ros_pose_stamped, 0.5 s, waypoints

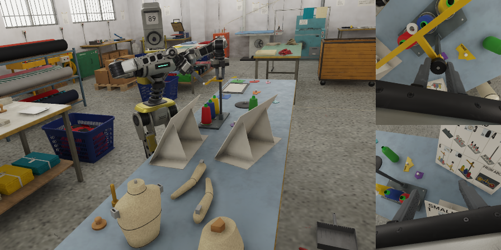R 487 -11 375, 37 60 -71, 85 -52 0, 75. L 357 277 310, 0 1 -100, 34 94 1, 29. Base. Camera 1668 -1010 712, -74 56 -37, 62 78 -6
right_pose: {position: {x: 0.4872, y: -0.0114, z: 0.3752}, orientation: {x: -0.807, y: -0.451, z: -0.334, w: 0.184}}
right_gripper: {position: 0.0755}
left_pose: {position: {x: 0.3573, y: 0.2774, z: 0.3097}, orientation: {x: 0.173, y: 0.985, z: 0.005, w: 0.000}}
left_gripper: {position: 0.0286}
base: {forward: 0.0000, left: 0.0000, turn_left: 0.000}

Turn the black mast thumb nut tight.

right_pose: {position: {x: 0.4873, y: -0.0114, z: 0.3755}, orientation: {x: -0.807, y: -0.451, z: -0.334, w: 0.184}}
left_pose: {position: {x: 0.3572, y: 0.2770, z: 0.3096}, orientation: {x: 0.662, y: 0.750, z: 0.000, w: 0.001}}
left_gripper: {position: 0.0001}
